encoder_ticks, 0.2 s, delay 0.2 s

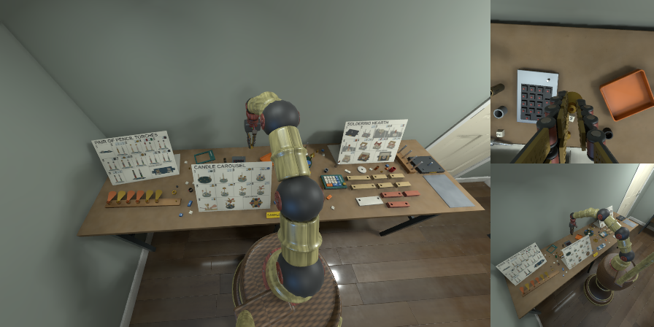R joints 12 38 22 63 1 57 0, 742 -152 168, 0 1 -100, -22 -98 -1, 10. Torso joints 273. Base. Camera 51 162 937, 57 -22 -79, -36 -93 0
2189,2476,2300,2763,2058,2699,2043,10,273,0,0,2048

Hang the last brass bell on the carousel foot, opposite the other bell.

2299,2446,2316,2797,2052,2680,2016,7,273,0,0,2048
